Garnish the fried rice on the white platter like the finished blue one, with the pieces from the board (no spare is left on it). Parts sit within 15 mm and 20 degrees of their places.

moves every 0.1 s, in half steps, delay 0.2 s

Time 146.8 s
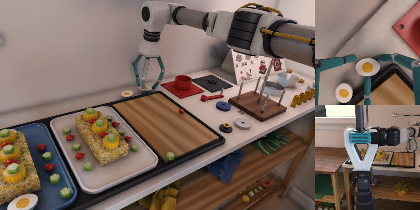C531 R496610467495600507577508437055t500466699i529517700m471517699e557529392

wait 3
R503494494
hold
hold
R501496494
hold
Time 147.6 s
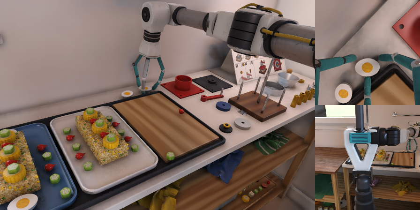C531 R497610467495600507577508437055t500466699i529517700m471517699e558529393

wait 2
Rt500503500i497498500m502499500
Rt500505500i495497500m504498500
Rt500505500m504498500
Rt500505500i495497500m504498500
Rt500505500i495497500m504498500
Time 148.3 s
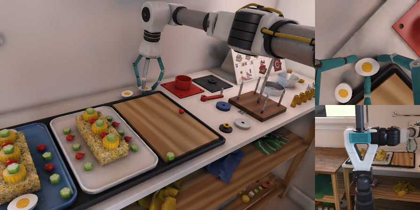C531 R497610467495600507577508437046t500471699i525515700m474515699e558529393

Rt500505500m504498500
Rt500501500i499500500m501500500
Rt500504499i494497498m505497499
R501492494i494496498
R503474492507500507500t500505499i493496498m506496498
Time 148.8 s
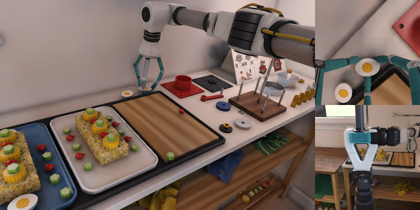C531 R497610467495600507577508437041t500474700i523513700m476514700e558529393

R506454485517500512500t500504499i494496499
R504448458523494514500
R504456426525490515500
R497464391521482512500i494497498e631490502
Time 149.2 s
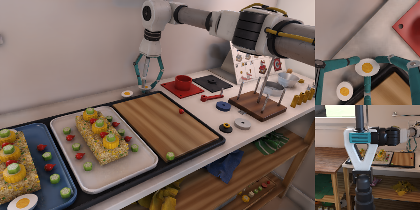C531 R496607467493599510577512437039t500475699i522513699m477513699e564529394

R499462359515476506500
R499456335508472499500
R503454321503470494500
R507454320499470490500
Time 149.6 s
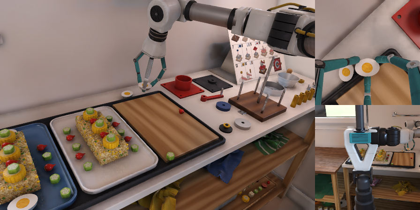C531 R496600454485596523580525446039t500475699i521512699m477513699e585527395

R511454320497468488500
R513456320493468487500
R515456321491468487500
R513462320490468485500
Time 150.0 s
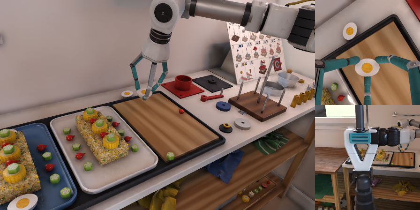C531 R497594427485596522589523460038t500475699i521512699m476513699e595524394

R509466320488468483500
R501474319486468482500e459488508
R493484320486468482500
R478502325486468484500
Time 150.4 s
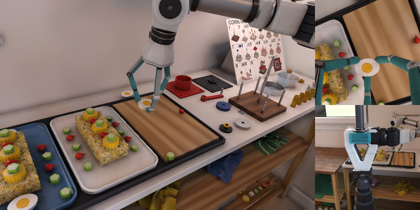C531 R499588399489598516596515475038t500475699i521512699m476513699e595522394

R457526335484468484500
R440544359483470486500
R430554396485474488500
R439564433489480493500
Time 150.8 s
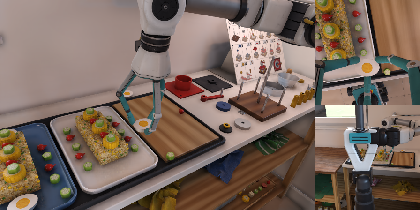C531 R497588371495600508599506491038t500475699i521512699m476513699e583521395

R459576466
R482578484
R495562493
R500540498
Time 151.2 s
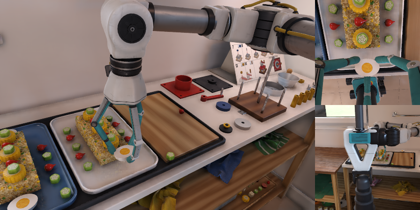C531 R487598357500600500600500504038t500475699i521512699m476513699e567528394

hold
hold
hold
hold
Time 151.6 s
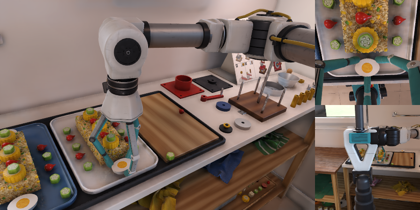C531 R487606356500600500600500504038t500475699i521512699m476513699e567532394

hold
hold
R498498498
Ri495498499
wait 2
R500498498t500503499i496498499m505498499
Rt500501500i498499500m502499500
Rt500499500i501500500m499500500
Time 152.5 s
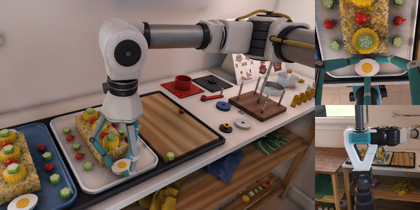C531 R487606357500600500600500504039t500475699i521513699m476513699e567532394

Ri501501500m499500500
Rt500498500i502501500m498501500
Rt500497500i502501500m498501500
Rt500496500i503502500m496503500
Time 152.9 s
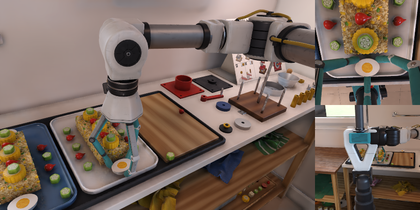C531 R487606357500600500600500504041t500474699i523513700m476514699e567532394

Rm495503500
Rm495503500
hold
R498496498m499500500
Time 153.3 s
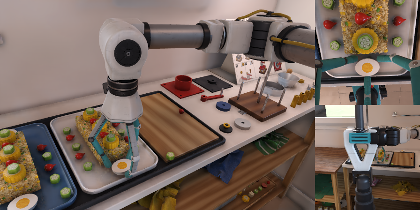C531 R487606357500600500600500504050t500469699i526515700m471517699e567532394

R498478498t500499500i501501500m502499500e502484502
R502454498
R528438505502510500500i501500500
R559434516502522500500
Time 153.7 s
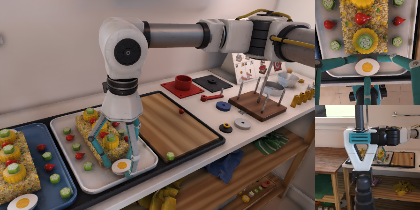C531 R486605357500600500600500504051t500469699i527516700m471517699e567532394

R575444552502534500500
R575458592500540500500
R549478628500544500500
R521496649502546500500
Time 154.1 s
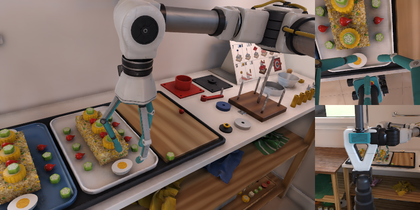C531 R495596361499600501600501492051t500469699i527516700m472516699e574526395

R494510654502546500500
R477520657502546502500
R466524655502548502500e484504500
R460526655504548502500
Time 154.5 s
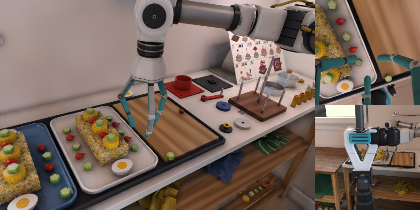C531 R498595384499600501595501468051t500469699i527516700m472516699e586525395

R456524654504546502500
R454524654504546502500
R452522654504546502500
R452520654504548502500
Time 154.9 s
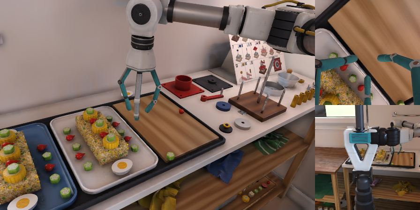C531 R492599409499600501583502445051t500469699i527516700m472516699e581526395

R450516654506548503500
R452510652506546503500
R458504634504540502500
R466498609504534502500
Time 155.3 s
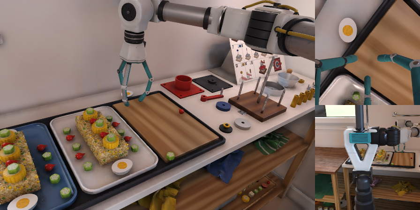C531 R484603434498600502566502425051t500469699i527516700m472516699e568527394

R479496570504522502500
hold
R497496512
hold
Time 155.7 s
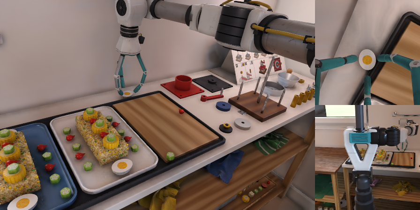C531 R479604451498600502552503415051t500469699i527516700m472516699e549526391

hold
hold
R500500496t500496500i503502500m498501500
R500506496
R500514496t500497500m498501500
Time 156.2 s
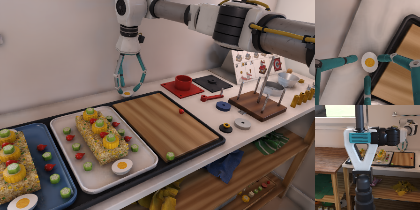C531 R479604453498600503552504414051t500468699i527516700m472516699e548526390

R500520496
R500522496
R500520496
R500514496
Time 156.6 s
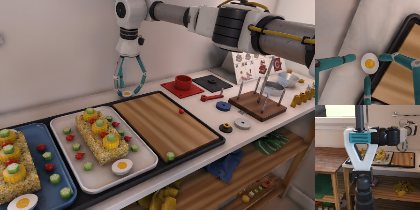C531 R479607453498600504552504415057t500465699i530517700m470517699e547527390

hold
hold
hold
hold
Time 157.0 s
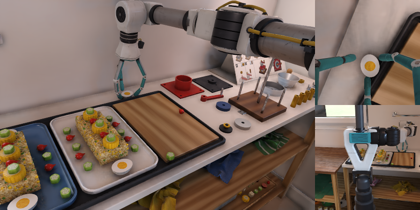C531 R479609453498600503552504414057t500465699i530517700m470517699e547529390

hold
hold
R501496494
hold
R503496494
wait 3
Rt500505500i495498500m504498500
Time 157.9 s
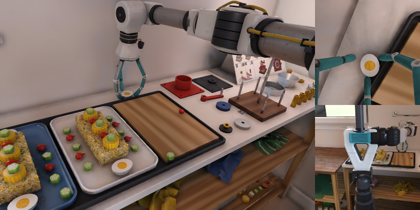C531 R479609453498600504552504415056t500465699i530517700m470517699e547529390

hold
Rt500505500i495497500m504498500
Rt500505500i495497500m504498500
Rt500505500i495497500m504498500
Rt500505500i499500500m499500500
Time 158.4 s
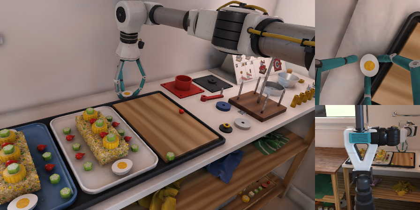C531 R479609453498600504552504415048t500470699i526515700m473515699e547529390

Rt500501500i497498499m502499500
Rt500503499i493496498m506496499
R500490496i493495498m506496499
R500482496t500504499i493495498
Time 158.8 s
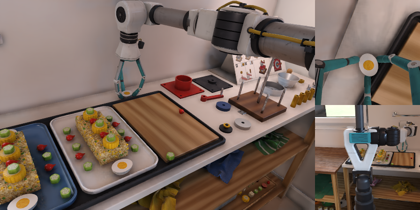C531 R479609453498600504552504414043t500474700i524514700m474515700e547529390

R501470494m505499499
R503464494
R503466494t500504499
hold
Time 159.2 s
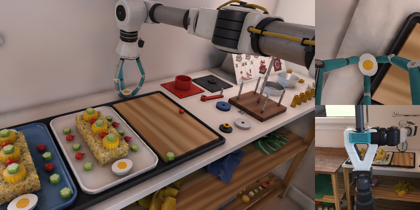C531 R479608453498600504552504414040t500474699i523513700m476513699e547528390

hold
hold
hold
R494492485511484507500
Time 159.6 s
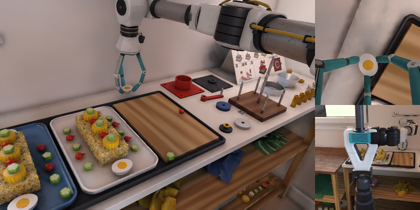C531 R479604452498600504552504414040t500474699i523513700m476514699e548526390

R487490472525466513500
R480486462532448517500
R469482448529428511500
R456480441520408500500
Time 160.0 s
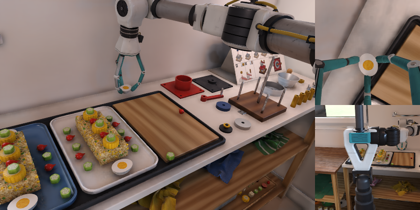C531 R477603451492599513562515423040t500474699i523513700m476514699e559527393

R445480434513394489500
R439482431508386485500
R439486429506384483500
R443490430504384482500
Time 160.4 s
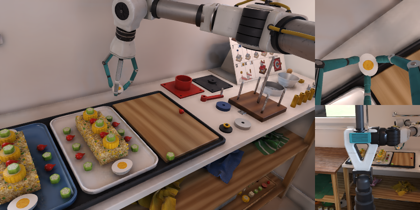C531 R470600443486598517589520460040t500474699i523513700m476514699e562526394

R445494428502382484500
R447496426498382484500
R452498425494380485500
R454498423491380487500
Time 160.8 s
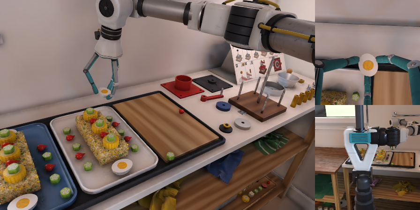C531 R461599432487599509597511522040t500474699i523513700m477513699e555526392

R458498421489380491500
R464496420488382495500
R472496427488394497500
R478498437490412499500
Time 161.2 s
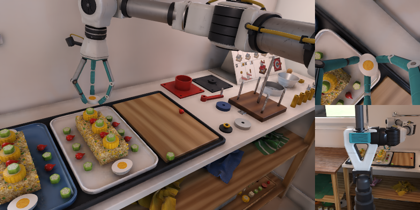C531 R454600419492600497565508576040t500474699i523513700m477513699e545526389

R488512459494442501500
R493528475
R499536488
R499532494i495495499m505500499
